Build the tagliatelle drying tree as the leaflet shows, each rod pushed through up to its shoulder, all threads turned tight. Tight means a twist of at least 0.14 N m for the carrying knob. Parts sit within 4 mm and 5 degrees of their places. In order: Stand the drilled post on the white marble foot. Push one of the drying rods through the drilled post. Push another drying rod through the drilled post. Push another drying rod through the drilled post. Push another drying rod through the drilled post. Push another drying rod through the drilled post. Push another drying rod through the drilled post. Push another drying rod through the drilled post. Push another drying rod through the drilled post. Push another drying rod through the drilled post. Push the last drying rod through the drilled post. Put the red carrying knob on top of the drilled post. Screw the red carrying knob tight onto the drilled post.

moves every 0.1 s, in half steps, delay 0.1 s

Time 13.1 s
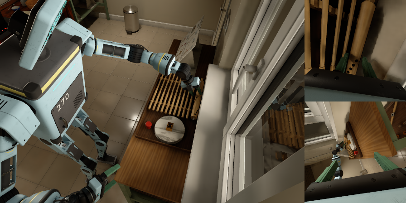C551 R461716320563538568474593473110e352707291 L576735452551585490581448473041e476678486

L514528498
L512520498
L508514500
L504508500
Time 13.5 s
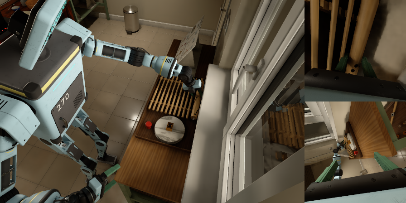C551 R461716320563538568474593473110e351707291 L579741451551585490581448473041e478677478

hold
L500504500502500500460
hold
hold
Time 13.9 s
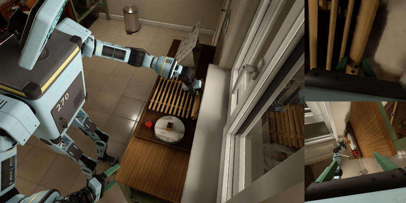C551 R461716320563538568474593473110e351707291 L579741451551586491581449473038e478677476

L502502500
hold
L500498500
L498494500498500496500
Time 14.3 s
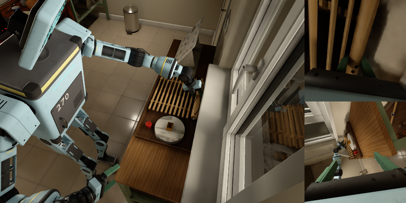C551 R461716320563538568474593473110e351707291 L579741451551586491581449473037e478677476

L498482502496500492500
L492468502494500490500
L472454493488502496500
L450446483482502504500e478496578
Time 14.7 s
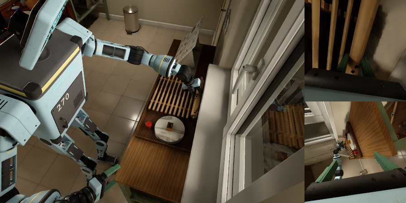C551 R461716320563537568474593473110e352707291 L577737451555582488579444475037e476679483

L439436475476502509500
L431432464472504511500
L429426454466504513500
L431426448464504515500
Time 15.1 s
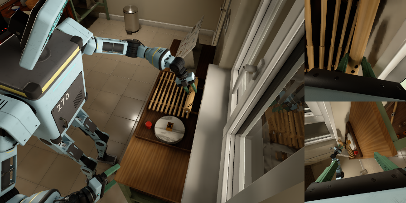C551 R461716320563537568474593473110e352707291 L563723445550582471582445484037e471678499

L435426445462506517500
L439428439460508517500
L445430435456506517500e490500516
L452436433454504517500e492504508
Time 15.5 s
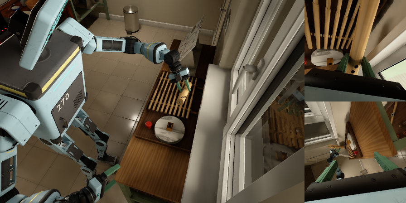C551 R461716320563538568474593473110e352707291 L549707433538575446588452495037e467677506

L456440431454502517500
L458446429452502519500
L462454429452502519500
L464458427452502519500
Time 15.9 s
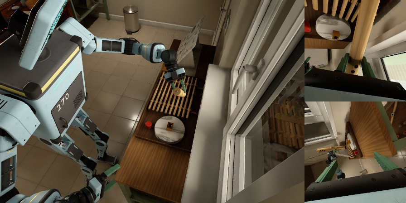C551 R461716320563538568474593473110e352707291 L540695418528556422594466509037e465680507

L466464425452502519500
L466468423454500521500
L466476427458500519500
L467482435462500515500
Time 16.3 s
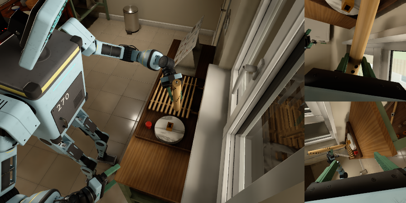C551 R461716320563538568474593473110e351707291 L532688401521529407597486517037e463689500

L473492447468500513500
L481498462476502509500
L489502478484502506500
L494504488490500504500
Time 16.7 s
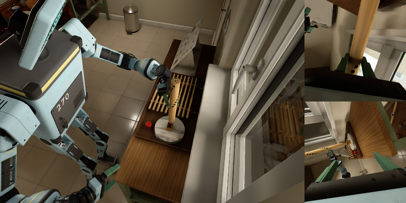C551 R461716320563538568474593473110e352707291 L527686391518510402598498518037e459699493

hold
L500500500498500500500
hold
hold
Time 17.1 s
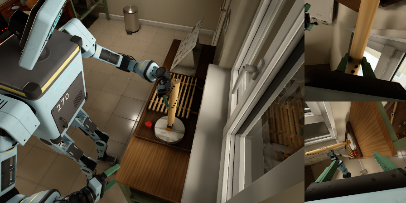C551 R461716320563538568474593473110e351707291 L527687390518506402598500518037e458701491

L498504500
L498508500500498500500
L500510500500496500500
L500512500
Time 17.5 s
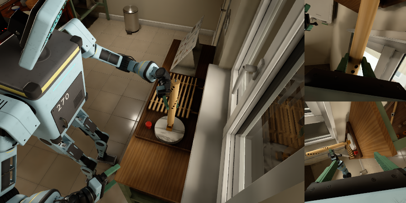C551 R461716320563538568474593473110e352707291 L527688390519506402598500519037e457701491

L500514500
L500512500
L500510500
L498510500
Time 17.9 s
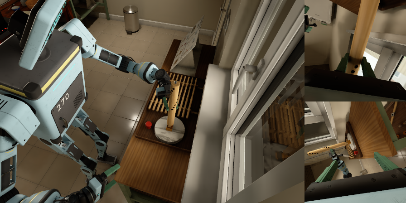C551 R461716320563538568474593473110e352707291 L527691390520507402598500520037e456703490

hold
L500500500
hold
hold
L500504500
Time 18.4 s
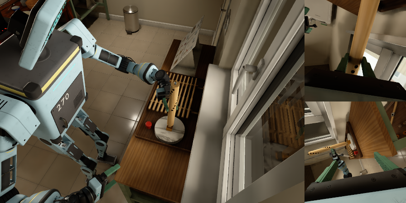C551 R461716320563538568474593473110e352707291 L527692390520507402598500520037e456703490

L500510500
L500514500
L500516500
L500518500
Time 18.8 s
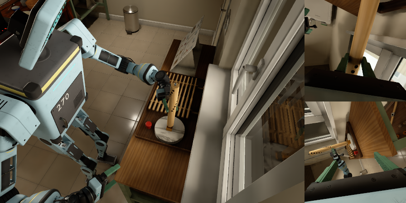C551 R461716320563538568474593473110e352707291 L527694390520507402598500520037e455704490

L500516500
L498510500
hold
L500504500
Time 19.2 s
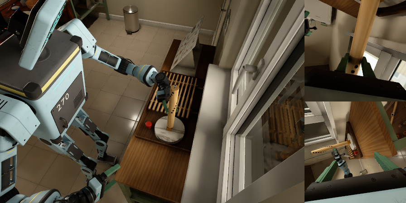C551 R461716320563538568474593473110e352707291 L527697390520506402598500520037e454705489

hold
hold
R500500500 L500500500
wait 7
L500500500500500500523
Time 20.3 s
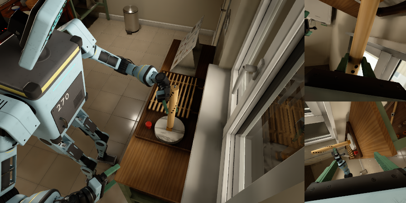C551 R461716320563538568474593473110e351707291 L527697390520506402598500520037e454705489

hold
hold
hold
L500500504
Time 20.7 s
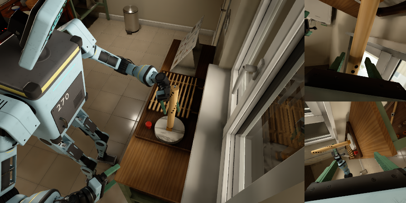C551 R461716320563538568474593473110e351707291 L527697390520506402598500520060e454705489

L496500516
L491502534502500500500
L487510558512504498500
L480520574524510499460
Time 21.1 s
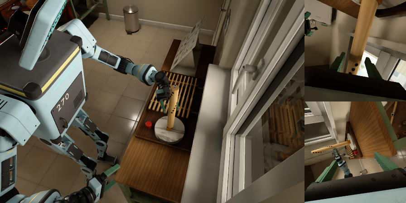C551 R461716320563538568474593473110e351707291 L526697394520507402598500520060e452705492

L476534577536514499460
L472550579546518497462
L470554581550520497500
L468554581548518497500
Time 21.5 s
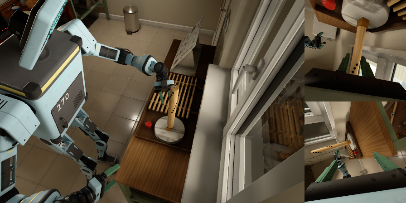C551 R461716320563538568474593473110e351707291 L521705411511532406599494510026e452697506

L468556583548518497500
L468556585548520497500
L468554589548520497500
L468554589548520499500
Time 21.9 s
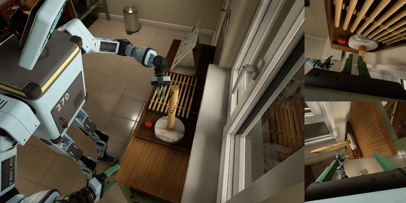C551 R461716320563538568474593473110e351707291 L514717429500564423599491493017e451687517

L470552587546518499500
L474548581544518499500
L481542562538516499500
L487536542532512499500
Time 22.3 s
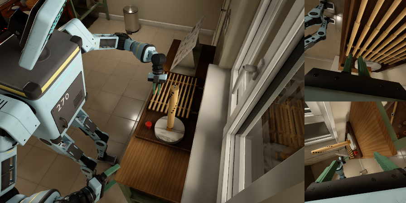C551 R461716320563538568474593473110e351707291 L507729448492586450597495476017e450680523

L492526522522508501500
L496514508512506500500
L498508502506502500500
hold
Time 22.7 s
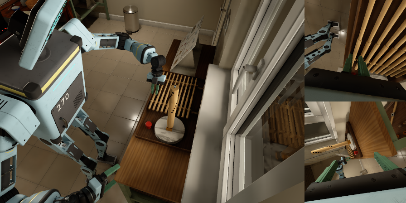C551 R461716320563538568474593473110e351707291 L505735454489593466595500469017e451680522

hold
hold
L500508498
L500516496
L500524494
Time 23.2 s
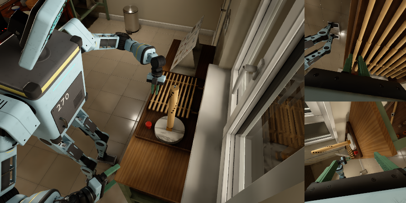C551 R461716320563538568474593473110e351707291 L505735454490594467595500469017e451680522

L500526492
L498526492500502500500
L498520492
L498512496
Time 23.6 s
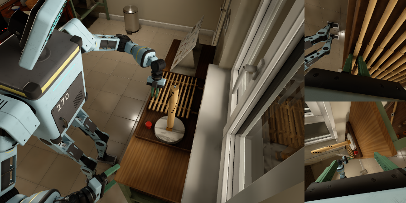C551 R461716320563538568474593473110e351707291 L505741452489594467595500468017e451683520

L500508498
hold
L500502500500500500483
hold
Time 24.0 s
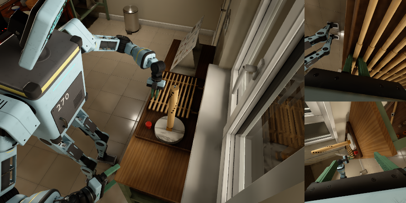C551 R461716320563538568474593473110e351707291 L505743452489594467595500468017e451684519

hold
hold
L500498500
L500488500
L500478500502502500500
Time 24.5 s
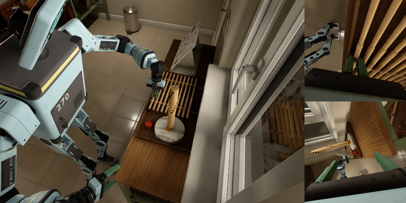C551 R461716320563538568474593473110e351707291 L504743452489594467595500468012e451684519

L504472502506512498500
L506470502512524496500
L512470504518536494500
L518470506522546491500
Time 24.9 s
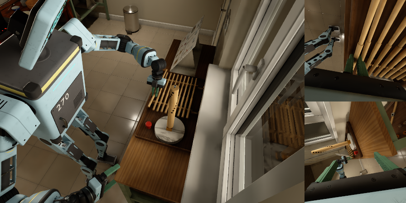C551 R461716320563538568474593473110e351707291 L505737452488595472592500460012e454682518

L524472511524548489500
L524472511524548487500e532478479
L526474513524550485500
L528474513522550483500
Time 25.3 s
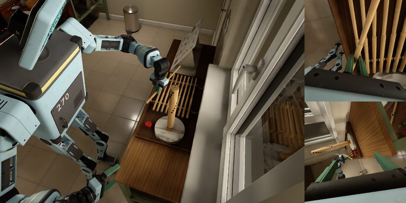C551 R461716320563538568474593473110e351707291 L510731454490599494572503430012e461678513

L528476513520550484500
L528476513518550484500
L530478513518552484500
L528478513518552486500
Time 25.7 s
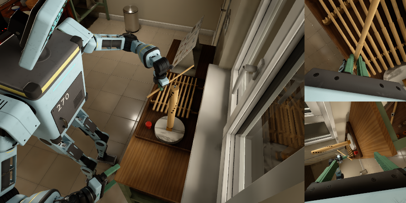C551 R461716320563538568474593473110e351707291 L516726457504599511541508409012e465674511

L526478513518550490500
L526476515518550490500
L526476515520550492500
L526476513522550495500
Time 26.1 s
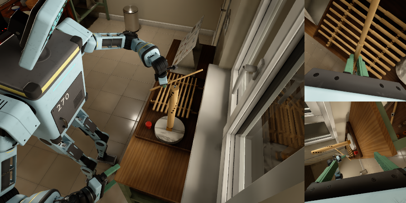C551 R461716320563538568474593473110e351707291 L522721460519596520504520402012e466671511

L524476513524548497500e508476502
L524474515526548497500
L522472514530546497500
L520472512532546497500
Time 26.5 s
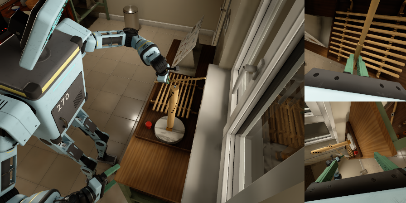C551 R461716320563538568474593473110e351707291 L527715463532591528469538413012e467666512

L522470510532544495500
L522468510532544495500
L520466510532544495500
L520466508532546493500
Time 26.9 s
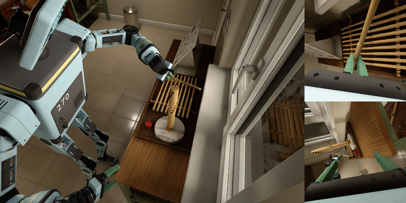C551 R461716320563538568474593473110e351707291 L532708465546581536445558440012e468663513

L518462504532546491500
L516462500530546491500
L514464496526544491500
L512468492524540493500e488478520
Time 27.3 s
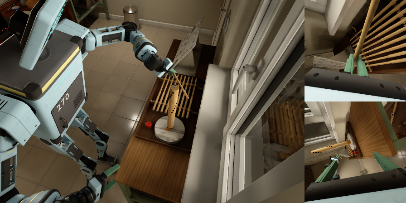C551 R461716320563538568474593473110e351707291 L536700466564569535434572478012e466659516

L508474490518534494500
L506482490512526496500
L502492492508518498500
L500496494506510498500
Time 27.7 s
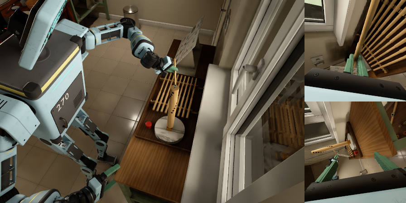C551 R461716320563538568474593473110e351707291 L538695464575561526436576506012e464656520

L500498496502504500500
L500500498500502500500
hold
hold
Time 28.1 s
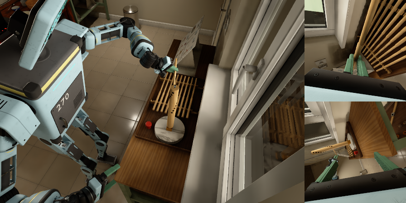C551 R461716320563538568474593473110e351707291 L538694463577560524437577511012e463655520

L500500494
L500500488
L500500484
L500500484
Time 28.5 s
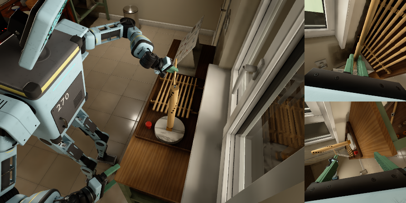C551 R461716320563538568474593473110e351707291 L538694462577560524437577511012e464656520

L498500482
L498500482
L498500484
L498500486
